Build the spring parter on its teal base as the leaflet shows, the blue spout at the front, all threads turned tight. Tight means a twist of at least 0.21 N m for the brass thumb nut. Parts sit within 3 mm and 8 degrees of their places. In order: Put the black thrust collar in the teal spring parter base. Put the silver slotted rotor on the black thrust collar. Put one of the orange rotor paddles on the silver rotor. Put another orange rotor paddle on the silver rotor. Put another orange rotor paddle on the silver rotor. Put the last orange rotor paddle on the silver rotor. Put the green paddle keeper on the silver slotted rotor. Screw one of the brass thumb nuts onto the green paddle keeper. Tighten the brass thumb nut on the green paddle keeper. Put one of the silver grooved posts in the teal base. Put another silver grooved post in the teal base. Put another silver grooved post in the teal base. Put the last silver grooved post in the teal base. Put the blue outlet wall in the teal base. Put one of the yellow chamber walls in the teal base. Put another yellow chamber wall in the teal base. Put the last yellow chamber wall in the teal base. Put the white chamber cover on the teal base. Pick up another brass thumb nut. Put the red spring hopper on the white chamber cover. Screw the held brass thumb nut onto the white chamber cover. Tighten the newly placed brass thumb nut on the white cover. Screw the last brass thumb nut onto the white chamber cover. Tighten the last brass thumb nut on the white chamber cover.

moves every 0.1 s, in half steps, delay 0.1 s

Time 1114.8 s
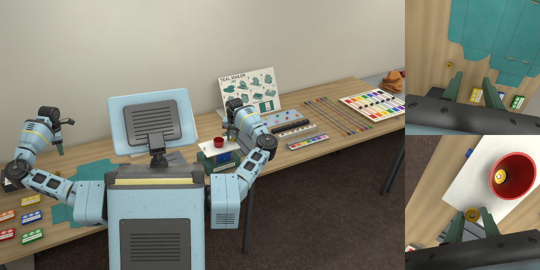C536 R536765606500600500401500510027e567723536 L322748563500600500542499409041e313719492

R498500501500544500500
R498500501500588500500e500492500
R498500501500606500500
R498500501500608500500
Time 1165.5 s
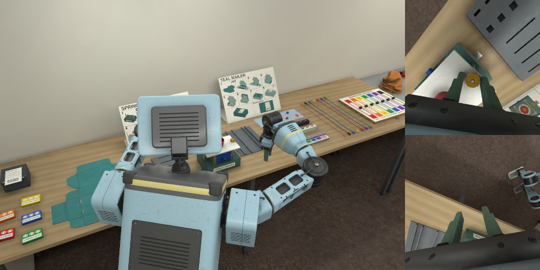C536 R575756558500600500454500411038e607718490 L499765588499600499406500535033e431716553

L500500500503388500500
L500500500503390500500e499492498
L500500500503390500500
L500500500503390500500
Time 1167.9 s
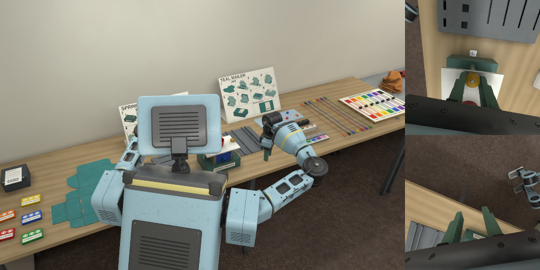C536 R575756558500600500454500411038e607718490 L498765588499600500489500599026e431718553

L502502499497610500500
L502502499497612500500e501500502
L500502500497612500500
L500502500497612500500
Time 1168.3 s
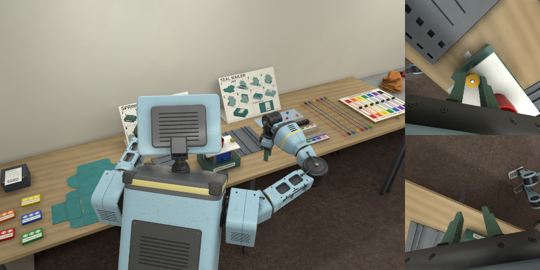C536 R575756558500600500454500411038e607718490 L499765588500600500574500567026e431718553

L500500500497604500500
L502500499498578501500e504498499
L502500499498552501500
L502500499498538501500
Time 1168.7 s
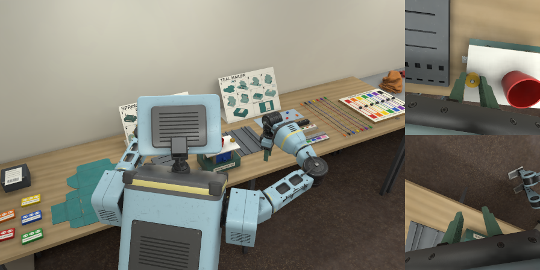C536 R575756558500600500454500411038e607718490 L499765588500600499597500523026e431719553

L500500500500536500500
L500500500500538500500
L500500500500542500500
L502500499498566501500
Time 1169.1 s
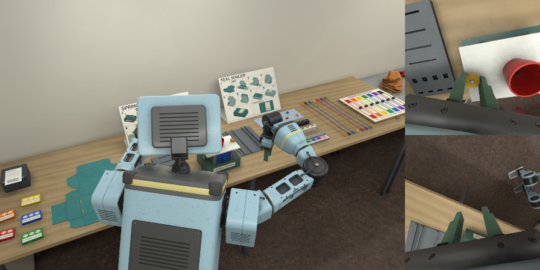C536 R575756558500600500454500411038e607718490 L499765588500600500600500494026e431720554

L502500499497594500500e502498499
L502502499497606500500
L500500500499602498500
L500500500499564498500
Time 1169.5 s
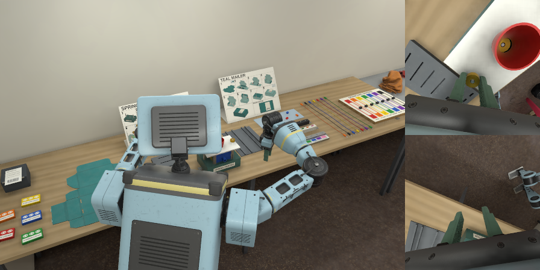C536 R575756558500600500454500411038e607718490 L499765588499600500569500428025e431720553

L500500500499522498500
hold
hold
L502500499500456500510e499494498
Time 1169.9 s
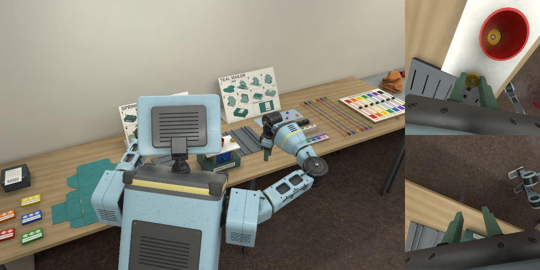C536 R575756558500600500454500411038e607718490 L499765588499600500562500421025e431721554

L500500500500414500508
L500500500500400500500
L500502500503398500500e497494500
L500500500503398500500
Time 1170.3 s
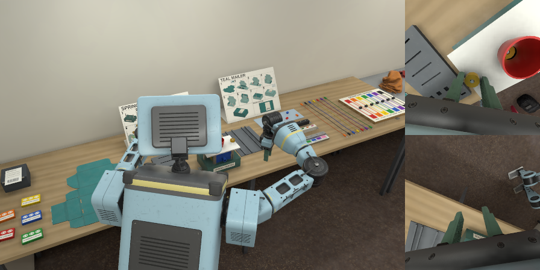C536 R575756558500600500454500411038e607718490 L499765588499600500599501490033e431720553

L500498500501398502500
L500502500501398502500
L500500500503398500500e498494501
L500500500503398500500
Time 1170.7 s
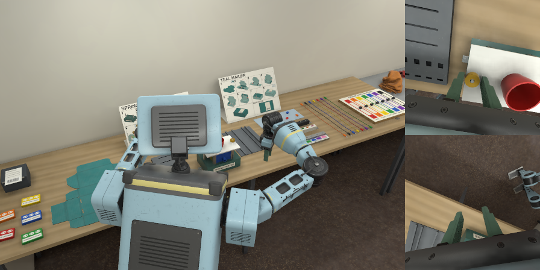C536 R575756558500600500454500411038e607718490 L499765588499600500584501555033e431719553

L500500500500398500500
L500500500500398500500e500494500
L500500500501398502500
L500498500503398500500
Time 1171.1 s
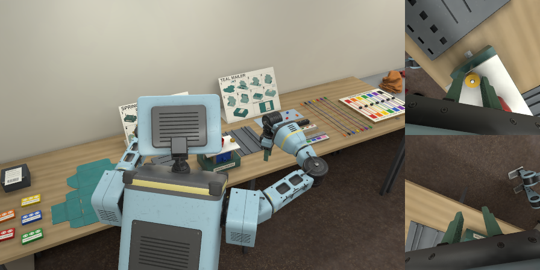C536 R575756558500600500454500411038e607718490 L499765588499600499521501598033e431718553

Re500500500 L499502498503398500500e497496500
L498500501501398502500
L500498500501398502500
L502500499503400500500e502492499
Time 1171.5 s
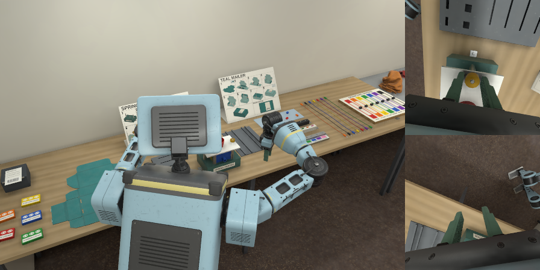C536 R575756558500600500454500411038e607718490 L499765588499600499447500585033e431718553

L500502500503398500500
L500500500502398499500
Re500502500 L500500500500398500500e499494498
L500500500501396502500
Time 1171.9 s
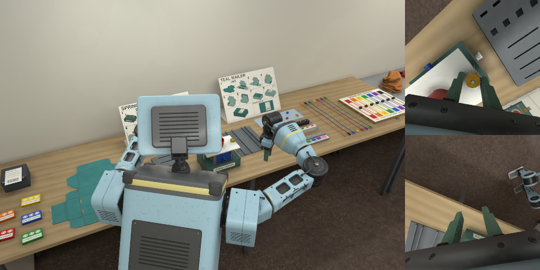C536 R575756558500600500454500411038e607718490 L499765588499600499403500523033e431716553

L500500500503398500500
L500500500503398500500e499492498
L498500501503406500482
L500498500500442500500
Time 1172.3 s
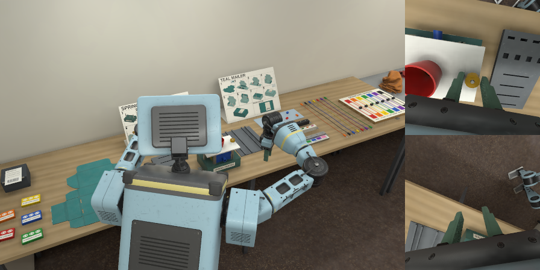C536 R575756558500600500454500411038e607718490 L499765588499600500413499450031e431715553

L500500500500488500500
L500500500500540500500
L500500500497580500500
L500500500497596500500e500502500
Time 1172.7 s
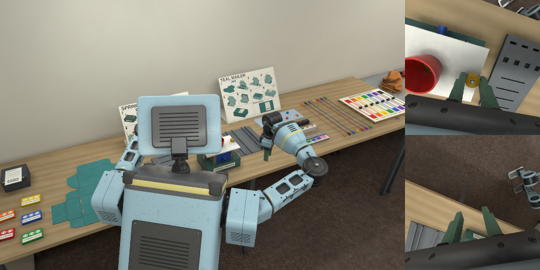C536 R575756558500600500454500411038e607718490 L499765588499600499404499471027e431716553

L500500500497598500500
L500500500499600498500
L500500500499600498500
L500500500497600500500e502500499
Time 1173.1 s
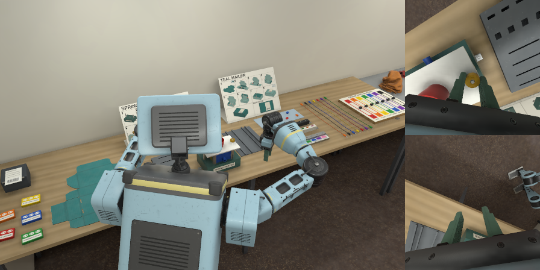C536 R575756558500600500454500411038e607718490 L499765588499600500410500544027e431717553

L500500500497600500500
L500500500497598500500
L500500500497600500500
L500500500497602500500e501504502
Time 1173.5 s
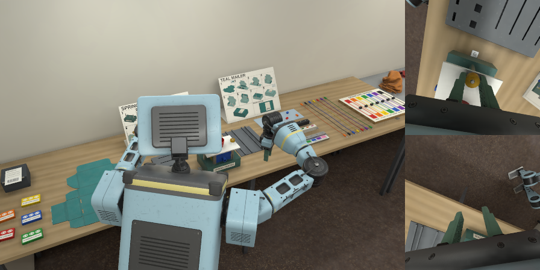C536 R575756558500600500454500411038e607718490 L498765588499600500466500594027e431718553

L502500499496600498500
L502500499496600498500
L500500500497596500500e501500502
L500500500497578500500
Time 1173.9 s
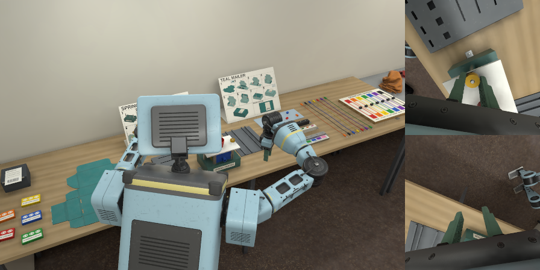C536 R575756558500600500454500411038e607718490 L499765588500600500539500592027e431718553

L500500500497560500500
L502500499498552501500
L502500499498550501500
L502500499498550501500
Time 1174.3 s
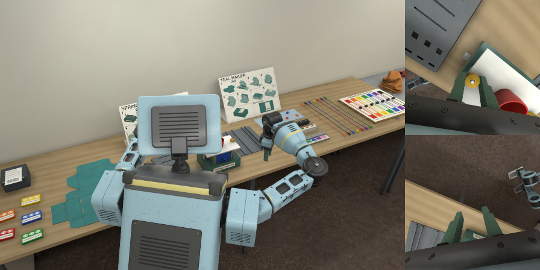C536 R575756558500600500454500411038e607718490 L499765588500600500576500564027e431719553

L500500500498548501500e502496499
L500500500500500500500
hold
hold
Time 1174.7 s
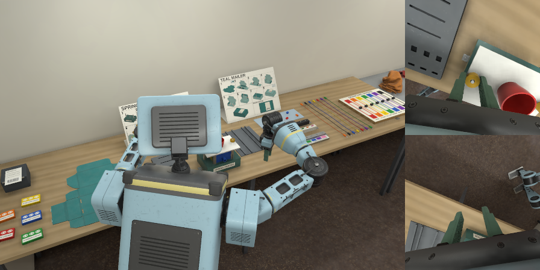C536 R575756558500600500454500411038e607718490 L499765588500600500580500560026e430719553

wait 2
L500500500500502500500
L500500500500510500500
L500500500500518500500
L500500500500516500500
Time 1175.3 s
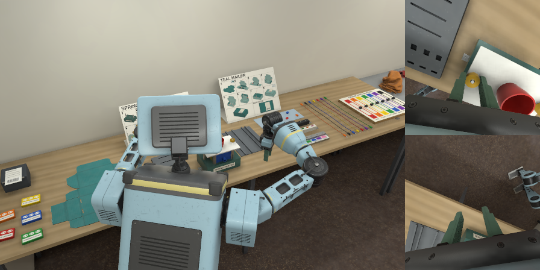C536 R575756558500600500454500411038e607718490 L499765588500600500582500558026e430719554

hold
hold
L500500500500504500512
hold
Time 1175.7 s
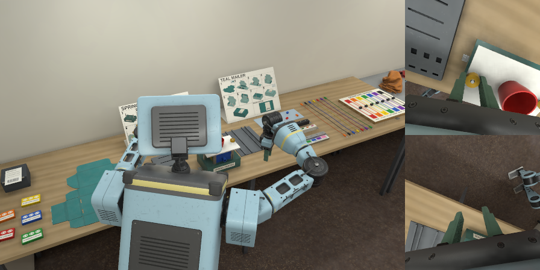C536 R575756558500600500454500411038e607718490 L499765588500600500584500554027e430719554

hold
hold
hold
hold
L500480500
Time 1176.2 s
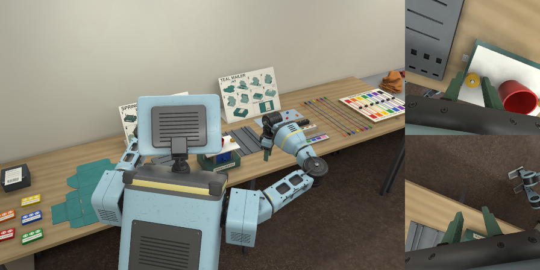C536 R575756558500600500454500411038e607718490 L499765588500600500585500553038e430719554

L499456496
L493438478
L484432457
L476434443
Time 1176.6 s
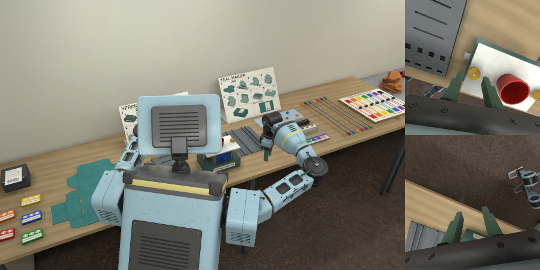C536 R575756558500600500454500411038e607718490 L498755585500600500585500553038e428713553

L473440435498498501500e459468499
L474448434e458452492
L477456437e464452490
L482468453
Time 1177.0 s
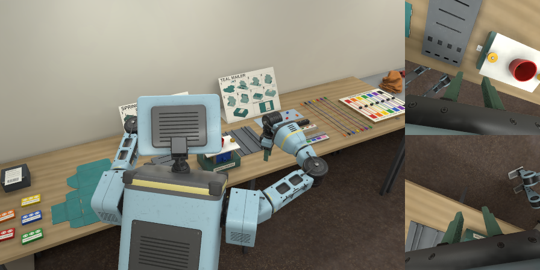C536 R575756558500600500454500411038e607718490 L492742571500600500584500554038e419704552

L488478471
L495490486
hold
hold
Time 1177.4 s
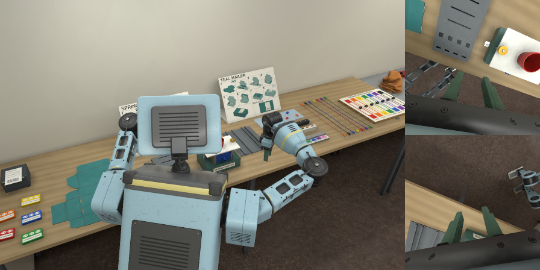C536 R575756558500600500454500411038e607718490 L490738565500600500584500554038e417703551

hold
hold
hold
hold
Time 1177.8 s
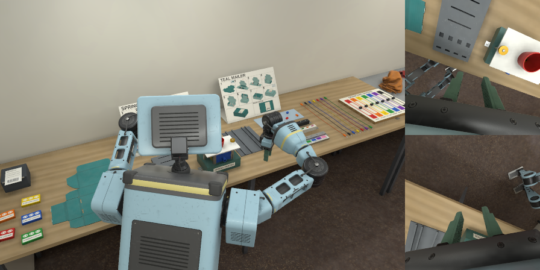C536 R575756558500600500454500411038e607718490 L490738565500600500584501554038e417703551

hold
hold
hold
hold
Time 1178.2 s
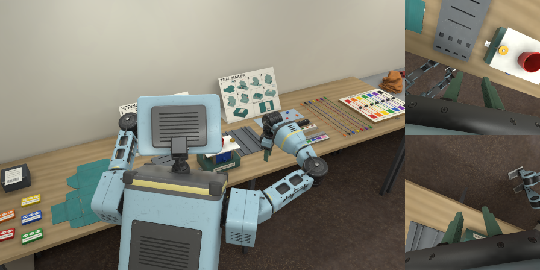C536 R575756558500600500454500411038e607718490 L490738565499600500584501554038e417703551

done
